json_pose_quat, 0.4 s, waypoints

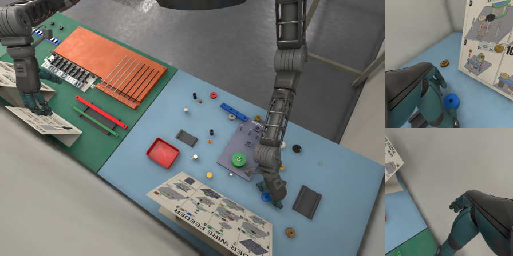R 405 -467 411, 0 0 -100, 100 0 0, 96, tips 15 -12 123, 21 106 124, 4 106 125, -13 107 122. L 635 263 23, 14 -15 -98, -76 -65 -1, 29, tips 16 -16 109, 16 -76 107, 6 -44 74, -10 -40 66. Base. Camera 751 64 974, -40 -12 -91, -6 99 -10
{"right": {"position": [0.405, -0.467, 0.411], "rotation": [0.000, 0.707, 0.707, 0.000], "gripper": 0.096, "thumb": [0.015, -0.012, 0.123], "index": [0.021, 0.106, 0.124], "middle": [0.004, 0.106, 0.125], "ring": [-0.013, 0.107, 0.122]}, "left": {"position": [0.635, 0.263, 0.023], "rotation": [0.037, 0.904, -0.415, 0.097], "gripper": 0.029, "thumb": [0.016, -0.016, 0.109], "index": [0.016, -0.076, 0.107], "middle": [0.006, -0.044, 0.074], "ring": [-0.010, -0.040, 0.066]}, "base": [0.000, 0.000, 0.000]}

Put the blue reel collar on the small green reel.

{"left": {"position": [0.635, 0.263, 0.018], "gripper": 0.028, "thumb": [0.016, -0.017, 0.107], "index": [0.015, -0.077, 0.108], "middle": [0.006, -0.044, 0.075]}}
